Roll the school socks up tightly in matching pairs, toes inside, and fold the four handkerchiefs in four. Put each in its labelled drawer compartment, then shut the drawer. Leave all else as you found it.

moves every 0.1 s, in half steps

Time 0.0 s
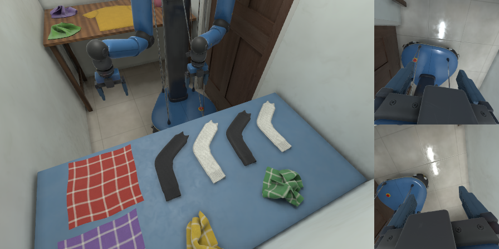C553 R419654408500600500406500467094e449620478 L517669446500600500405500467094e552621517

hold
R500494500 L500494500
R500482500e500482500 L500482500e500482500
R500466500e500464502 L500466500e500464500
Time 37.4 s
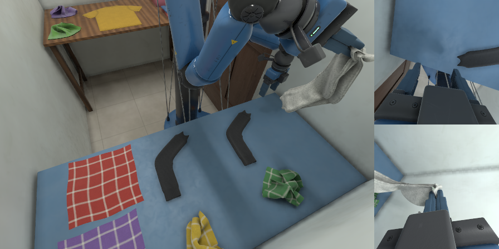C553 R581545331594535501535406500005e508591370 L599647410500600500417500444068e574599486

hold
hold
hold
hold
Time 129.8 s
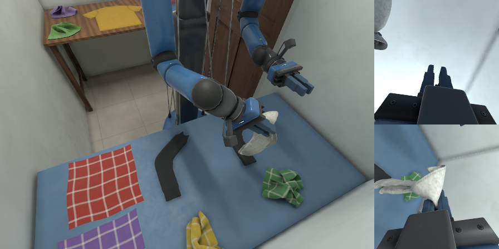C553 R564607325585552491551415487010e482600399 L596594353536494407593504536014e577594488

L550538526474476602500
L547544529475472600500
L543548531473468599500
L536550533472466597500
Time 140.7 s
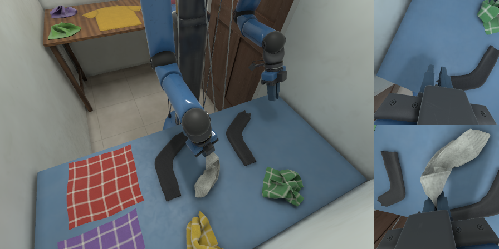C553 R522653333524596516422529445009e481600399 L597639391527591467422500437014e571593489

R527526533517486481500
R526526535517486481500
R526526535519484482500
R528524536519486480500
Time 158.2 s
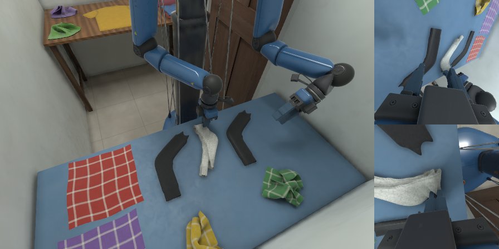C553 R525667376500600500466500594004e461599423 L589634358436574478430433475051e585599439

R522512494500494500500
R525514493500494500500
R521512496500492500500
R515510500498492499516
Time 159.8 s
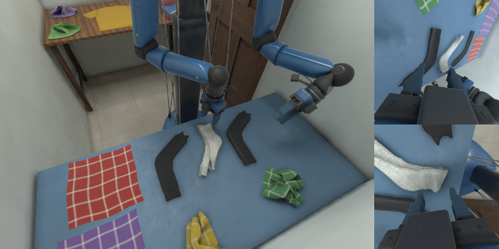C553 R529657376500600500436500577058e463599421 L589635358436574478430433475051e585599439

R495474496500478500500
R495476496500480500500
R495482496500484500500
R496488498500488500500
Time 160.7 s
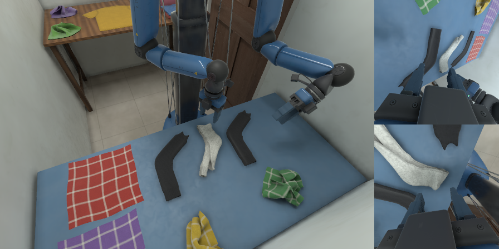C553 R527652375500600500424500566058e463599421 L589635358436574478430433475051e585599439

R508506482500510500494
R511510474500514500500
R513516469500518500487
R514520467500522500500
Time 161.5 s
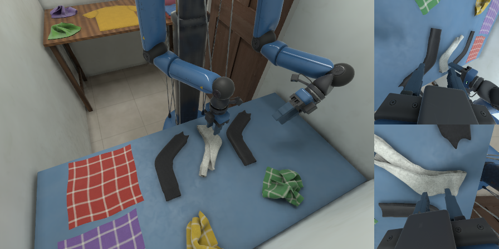C553 R532660363500600501447500585036e472601415 L589635358436574478430433475051e585599439

R505532487500512500500
R504534491498508499500
R503534493498506499500
R502526496
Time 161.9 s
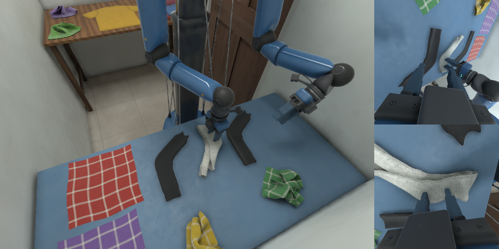C553 R533668361500600500454500589036e474601414 L589635358436574478430433475051e585599439

R501518498500502500500
R500510500
hold
hold
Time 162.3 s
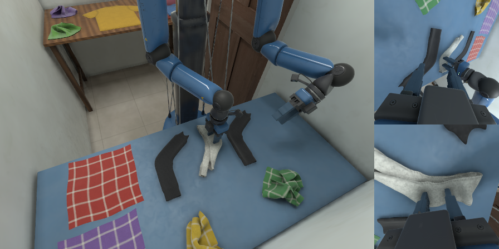C553 R533671360500600500455500589036e475601413 L589635358436574478430433475051e585599439

hold
hold
R500502500
hold
R500502500
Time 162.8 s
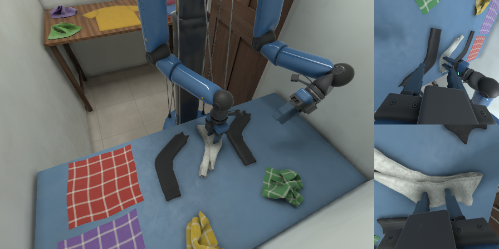C553 R533671360500600500455500589036e475601413 L589635358436574478430433475051e585599439

R502504501
hold
R500502500500500500494
hold
R500504500500500500491
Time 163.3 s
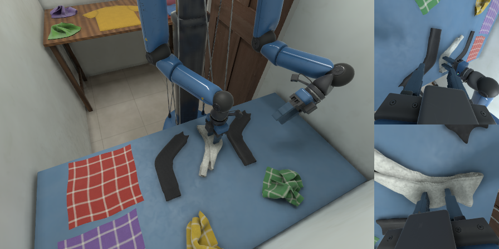C553 R533671360500600500455500589036e475601413 L589634358436574478430433475051e585599439

hold
hold
R497504501500500500503
R497504501500500500497
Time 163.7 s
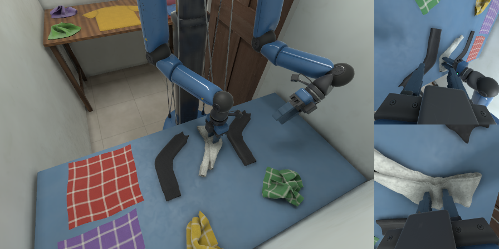C553 R534672360500600500455500589027e475601413 L589634358436574478430433475051e585599439

R499504502
hold
hold
R498504499500500500490
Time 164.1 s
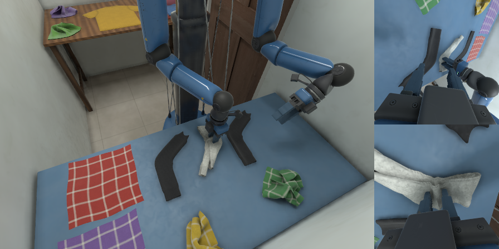C553 R534672360500600500455500589024e475601413 L589634358436574478430433475051e585599439

R498504499500500500490
hold
R499504502500500500496
hold
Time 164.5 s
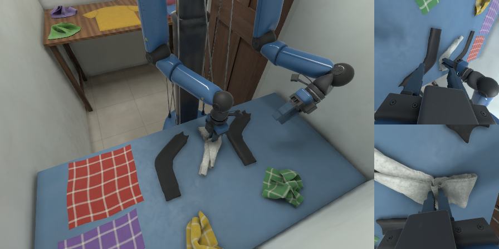C553 R534672360500600500455500589011e475601413 L589634358436574478430433475051e585599439

hold
R497504501502500501496
hold
hold
hold
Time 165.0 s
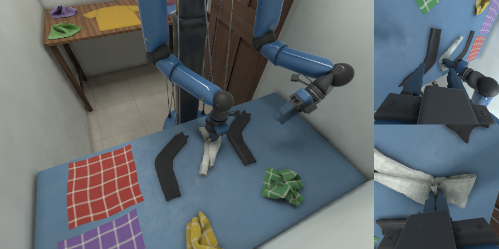C553 R534672360500600500455500589007e475601413 L589634358436574478430433475051e585599439

R499506502
hold
hold
hold
R497504501
hold
hold
R499506502
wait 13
R497504501
hold
R499506502
hold
hold
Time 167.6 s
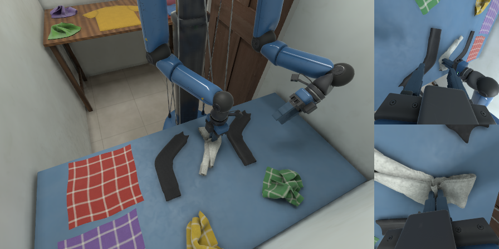C553 R534672360500600500455500589007e475601413 L589634358436574478430433475051e585599439

hold
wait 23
R499494502
R497488503
R496478505
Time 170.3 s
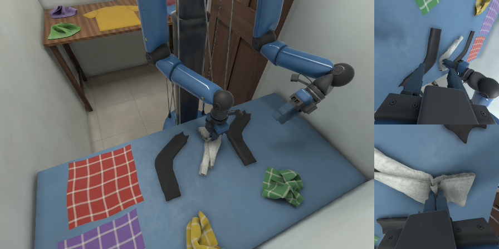C553 R533670361500600500455500589006e474601413 L589635358436574478430433475051e585599439

R496466505
R498456506
R498452506
R497452503
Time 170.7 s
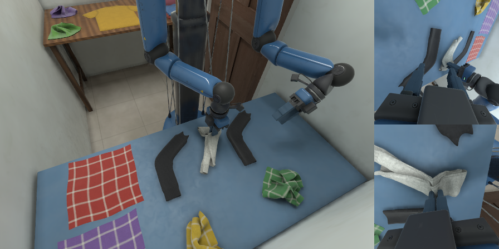C553 R533661362500600500455500589006e473601415 L589634358436574478430433475051e585599439

R497452501
R497452501497500501500
R498452499496500500500
R497452497493500497500
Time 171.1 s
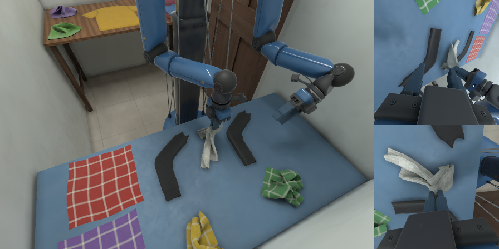C553 R532650362500600498455502589006e472601415 L589635358436574478430433475051e585599439

R498452495491498496500
R499452491488498497500
R500454489488500497500
R502456490489500495500
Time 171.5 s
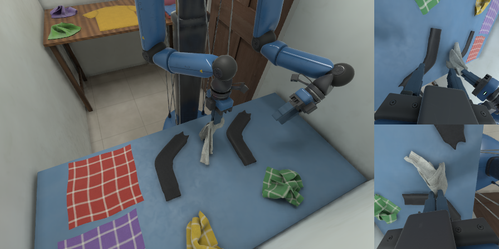C553 R532640360503599490454510588006e471600416 L589634358436574478430433475051e585599439

R502462490491500496500
R499470491493500497500
R501478494494500498500
hold
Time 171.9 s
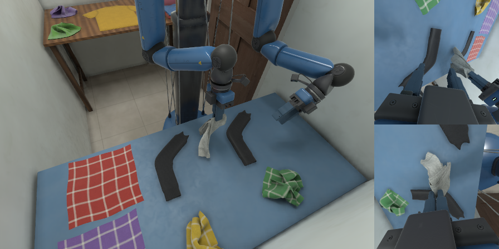C553 R532633358506599484454516588006e471600416 L589634358436574478430433475051e585599439

R500496500
hold
hold
hold
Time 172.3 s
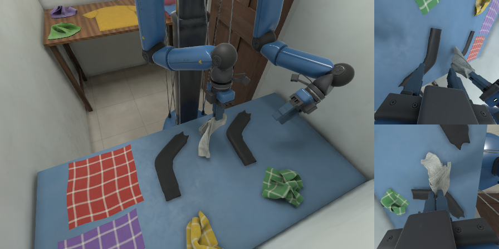C553 R532632358506599484454517587006e471600416 L589634358436574478430433475051e585599439

R500500500
hold
hold
hold
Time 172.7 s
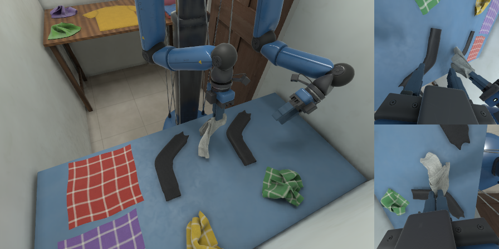C553 R532632358506599484454517587006e471600416 L589634358436574478430433475051e585599439

R500500500
hold
hold
hold
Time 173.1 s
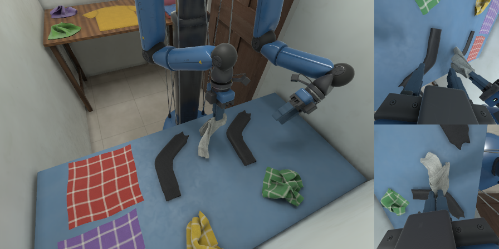C553 R532633358506599484454517587006e471600416 L589634358436574478430433475051e585599439

hold
hold
hold
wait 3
R501496498498500499500 L497500501503498503500
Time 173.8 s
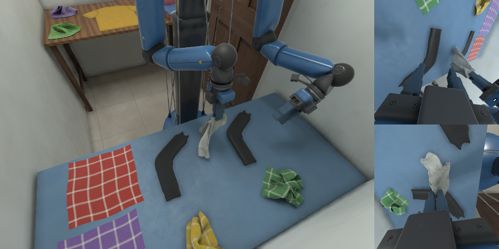C553 R532632358506599484455517587006e471600416 L589635358436574478431433475051e585599439

R503492499496502498500 L493500501508496508497
R504490500496502498500 L490502504512492512500
R505488498494500498500 L489502506515490515500
R506484496494500498500 L487502505516490518500
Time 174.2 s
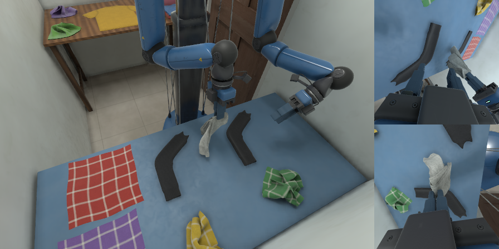C553 R533630358507598481455520587006e471600416 L587635359431570480438430466050e585599438

R506482496494502498500 L484502506520488519497
R506482496493502497500 L484502506521488522500
R506482496493502497500 L486502507519488521500
R506482496494502498500 L486502507520488519500
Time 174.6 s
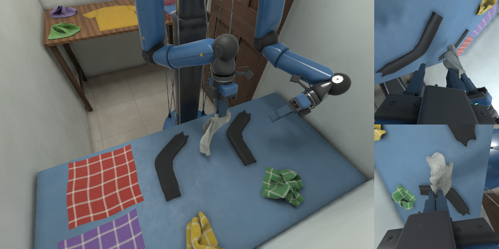C553 R534626357509597475457526587006e471600416 L583636360422560484455428448047e586599437

R506482496494502498500 L484502506520488519500
R508482497493500497500 L485502504519488521500
R508484497493500497500 L485502504519488521497
R505484498494502498500 L485500504520488519500
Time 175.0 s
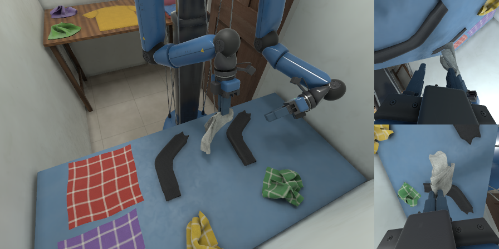C553 R536622356511595471459531586006e471600416 L580636361415550485472431433047e587599437

R506482496494502498500 L485500504520488519496
R506480496493502497500 L487502505521488522500
R506482496493502497500 L487502505519486521500
R506484496494502498500 L485500504520486519500
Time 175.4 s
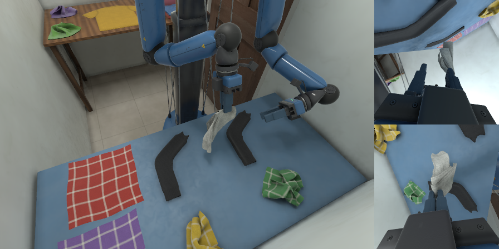C553 R537619355512593466460536585006e471601415 L577636362410540484487439422043e587599437

R506482496494500498500 L485500504520488519500
R505482498493500497500 L486502503519488521500
R505482498493502497500 L486502503519488521497
R506482496494502498500 L488502503520488519500
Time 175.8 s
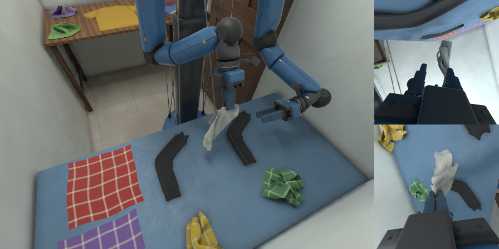C553 R539614354514591461462541583006e472601414 L574637363406526480506453412042e586599438

R506482496493502497500 L488502503520488519500
R506482496493502497500 L488502503519488521500
R507482499494502498500 L488500503521488522500
R506482496494502498500 L488500503522488520500
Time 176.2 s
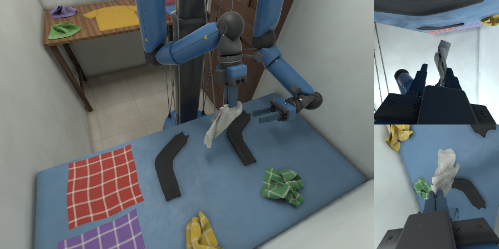C553 R540611353515589457464546581006e473601414 L571637364404515474520470407040e585599440

R506482496493500497500 L488502503520488519497
R506482496493500497500 L488502503520486519500
R506482496494502498500 L488502503520486519500
R505482498494502498500 L488502502518488519500
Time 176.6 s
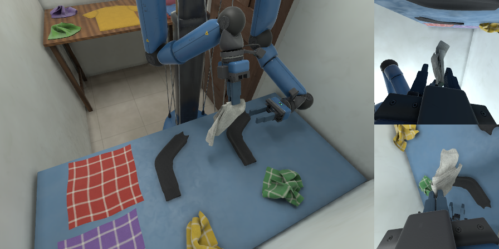C553 R541607352516586452466550579006e474601413 L568638365406505466533489406037e583600443

R505486498494502498500 L490502502514490517500
R503490497496500498500 L493500501512492514500
R503492499496500498500 L496500500509494508500
L497500501505498504500
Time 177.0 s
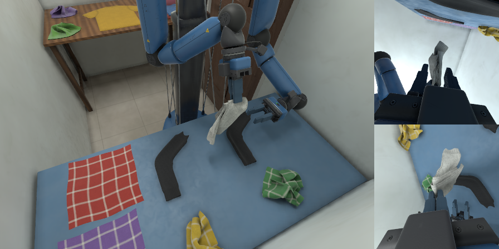C553 R542604352517585449467553578006e475601413 L567638365408500462538500408037e581600445

R500498500
hold
hold
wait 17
L494490498
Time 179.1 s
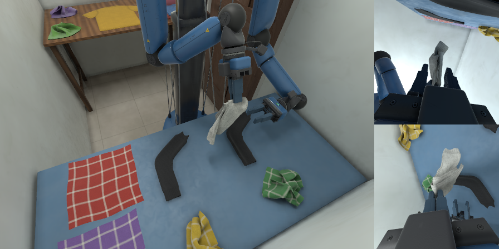C553 R542604352517585449467553578006e475601413 L567638365408500462538500408037e581600445

L491478496500500500503
L487468495
L483458493500500500506
L480450491
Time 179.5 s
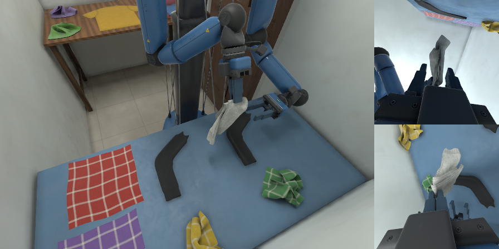C553 R542604352517585449467553578006e475601413 L564630363408501462538500408043e579601448

L478446491
L480448491
L483454495499500502503
L487464495
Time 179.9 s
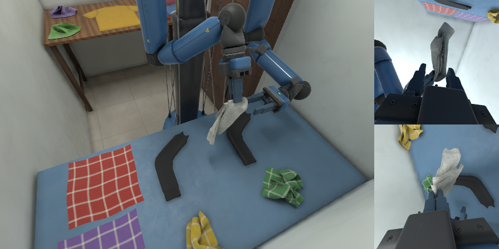C553 R542604352517585449467553578006e475601413 L559619362408500462538500408046e576601452

L491476496
L494488498
L498496499
hold
hold
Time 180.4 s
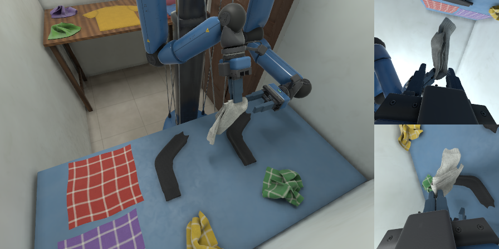C553 R542604352517585449467553578006e475601413 L558617361408500462538500408046e576601453

L496502498
L491504496
L485506494
L482508492
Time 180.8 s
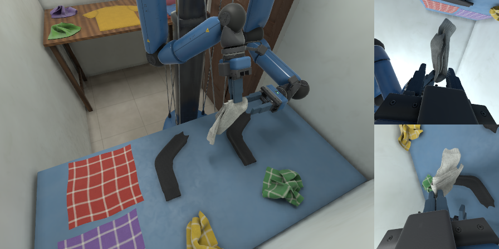C553 R542604352517585449467553578006e475601413 L556618360408500462538500408046e576601453

L481510490
L479510489
L476508490
L475506492
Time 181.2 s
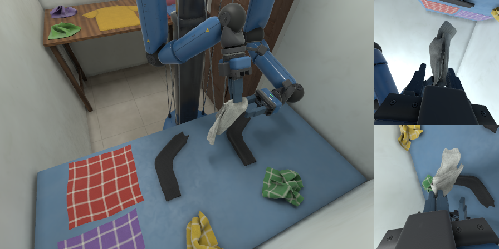C553 R542604352517585449467553578006e475601413 L551620358408500462538500408046e576601452

L474504489
L472504488
L474502489
L475502493
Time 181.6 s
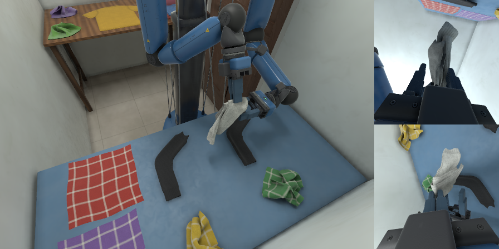C553 R542604352517585449467553578006e475601413 L545621355408500462538500408046e576601452

L477502503
L482502512
L484502513
L482502506
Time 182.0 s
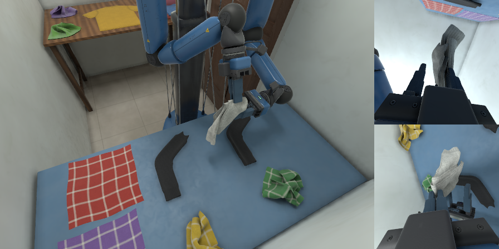C553 R542604352517585449467553578006e475601413 L541621357408500462538500408046e576601454

L485502500
L488502497
L493502497
hold
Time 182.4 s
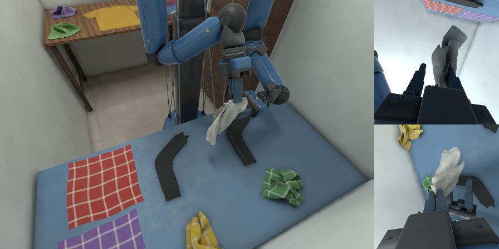C553 R542604352517585449467553578006e475601413 L538622357408500462538500408046e576601454

hold
hold
hold
hold
hold
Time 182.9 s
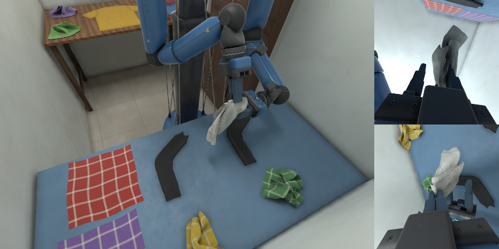C553 R542604352517585449467553578006e475601413 L538622357408500462538500408046e576601454

hold
hold
L499498506
L496500514
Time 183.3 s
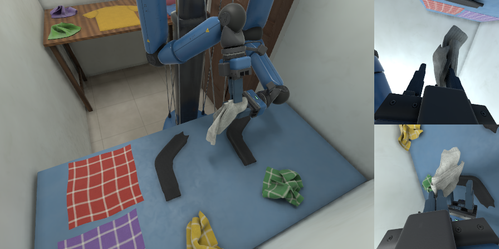C553 R542604352517585449467553578006e475601413 L538622358408500462538500408046e575601455

L495502517
L494500519
L494502515499500502500
L495508507498500506500
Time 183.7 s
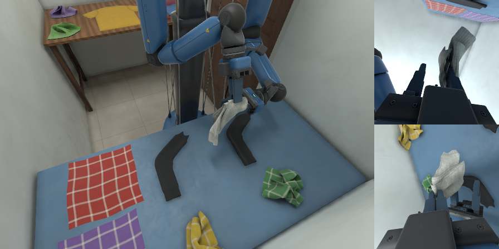C553 R542604352517585449467553578006e475601413 L537622361408499462538500408046e575601458

L493514501496500509500
L488518497495500513493
L489518495494500515500
L493514495494500515490
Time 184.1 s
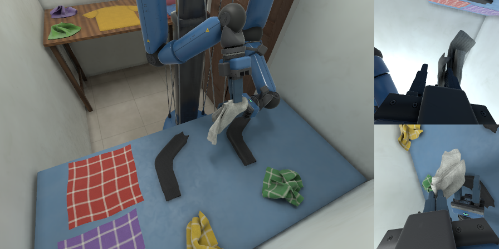C553 R542604352517585449467553578006e475601413 L535626361408489462538500408039e575601455

L495508496495500513500
L494506498496498509500
hold
L500500500499500502500
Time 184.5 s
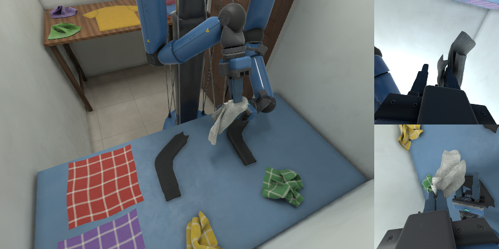C553 R542604352517585449467553578006e475601413 L534627360410481462539500408036e576601452

hold
hold
hold
hold
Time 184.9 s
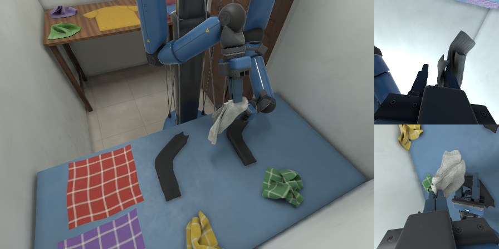C553 R542604352517585449467553578006e475601413 L534627360410481462539500408036e576601452

hold
hold
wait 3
L498500499
L497500497500502500493
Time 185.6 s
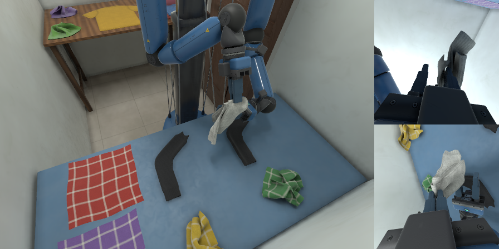C553 R542604352517585449467553578006e475601413 L534627360410481462539500408036e576601452

L496498494
L499498493500500500484
L501498492
L501498492500500500475
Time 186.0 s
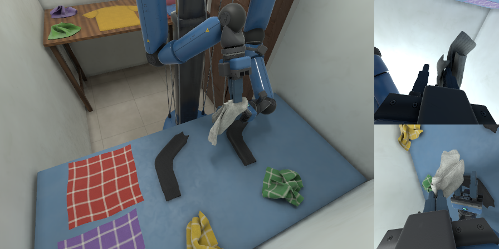C553 R542604352517585449467553578006e475601413 L534627358409481462538500408026e576601450

L501500492
L503500493500500500495
L503500493
L503500493
